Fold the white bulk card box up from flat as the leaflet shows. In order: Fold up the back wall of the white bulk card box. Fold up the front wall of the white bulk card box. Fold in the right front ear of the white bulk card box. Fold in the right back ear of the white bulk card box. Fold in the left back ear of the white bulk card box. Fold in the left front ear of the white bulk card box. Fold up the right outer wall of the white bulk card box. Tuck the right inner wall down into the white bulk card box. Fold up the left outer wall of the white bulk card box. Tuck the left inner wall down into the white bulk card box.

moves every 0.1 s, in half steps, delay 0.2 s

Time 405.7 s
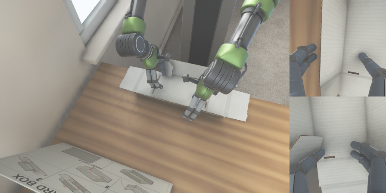C558 R501666375529594480464491407055t500463645i512536646m488535647e497574445 L530665341466593490536523590092t500555646i512446647m488446647e585570394

R373500516495488503500
R379500501495486505500t500501500
R401500465490486508500
R432498431486484509500
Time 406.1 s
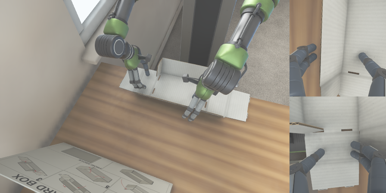C558 R483666376529593480468489406056t500462645i512536646m488535647e492573441 L530665341466594490536523590092t500556646i512446647m488446647e585570394

R484498420486484509500 Lt500506499
R528498433490486508500
R550500481497490503500
R553500529504494501500
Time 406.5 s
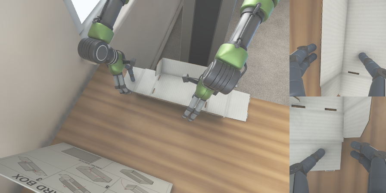C558 R471666368528593476476483405056t500463645i512536646m488535647e486570432 L530665341466594490537523590092t500556646i512446647m488446647e585570394

R550500561507498497500
R549502571509500498500 Lt500505500
R554502560507500497500
R562502541t500497500i500501500m500504500
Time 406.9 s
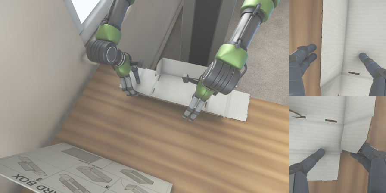C558 R479666370528594478480483403056t500463645i512537647m488535647e491572437 L530665341466593490536523590093t500556645i512446647m488446647e585570394

R577500512503506497500i500501500
R590500486505512497500t500495500i500503500m500505500
R590502465505516495500t500495500i500505500m500505500
R582502455505518495500
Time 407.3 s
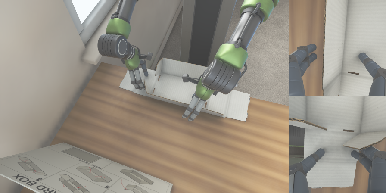C558 R487667376528594480479486403060t500461645i512539647m488538647e494573443 L530665341466593490537523590092t500556645i512446647m488446647e585570394

R561502457505518495500t500494500i500509500m500506500
R541500464505518495500t500494500i500509500
R521498480505514497500i500508500
R505496495t500496500i500506500
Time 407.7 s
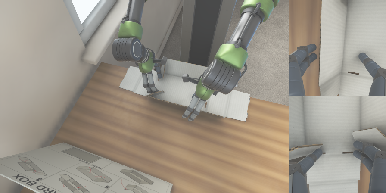C558 R500667370528594480470489405069t500457645i512543647m488542647e496573439 L530665341466593490537523590092t500555645i512446647m488446647e585570394

R482490523498504500500
R457482545496502501500
R425478559491500502500i500501500
R405474556487500505500t500499500i500503499
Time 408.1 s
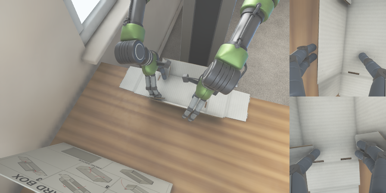C558 R502666368528594480465491407079t500452645i512549647m488546647e496572438 L530665341466593490536523590092t500556645i512446647m488446647e585570394

R414452533482500508500t500499500i500501500
R439430504478500513500t500499500i500499500m500503500
R470416481476502517500t500498500m500504500
R492416465475502519500t500497500i500500501m500505500
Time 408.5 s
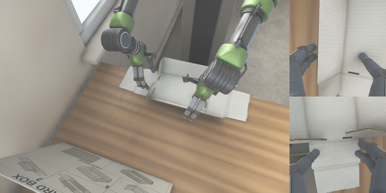C558 R488661376526593472465482408081t500451645i512551646m488546647e497575451 L530665341466593490536523590092t500555645i512446647m488446647e585570394

R515430452480502514500t500497500i500501500 Lt500506501
R537448439489502510500t500496500i500503500m500504500
R558466427
R571482422499500504500t500496500i500503500m500504500 Lt500506500
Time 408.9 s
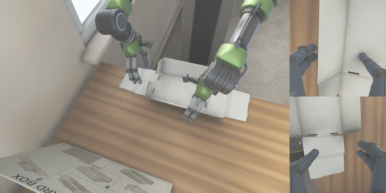C558 R486649371517591461466469411085t500448645i512551647m488550647e499575456 L530665341466593490537523590092t500555646i512446647m488446647e585570394

R575500425501500502500t500498500 Lt500506499
R570516430501500502500
R556542445504500501500
R540562462506500499500
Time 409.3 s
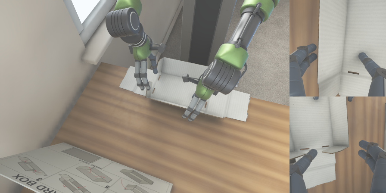C558 R495646360515591461466467412092t500445645i512554647m488554647e498575450 L530665341466594490537523590092t500556646i512446647m488446647e585569394

R521554480
R510534492
R505514497502500499500
R502504500
